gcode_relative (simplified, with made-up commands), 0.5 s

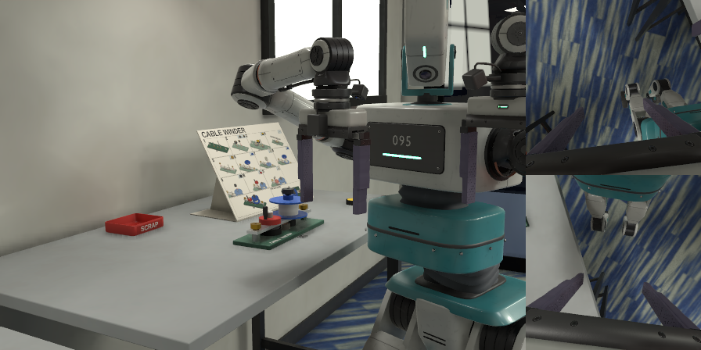R 371 29 186, 0 0 -100, 0 100 0, 128. L 236 289 205, 0 0 -100, 0 -100 0, 128. Base. Camera 1078 783 394, -58 -80 -15, -80 59 -2

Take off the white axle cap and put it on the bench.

T1 G91 G1 X0.5 Y-0.4 Z0.2
T2 G91 G1 X0.8 Y-0.5 Z-0.1
M100 (base) -1.3 0.1 -11.4
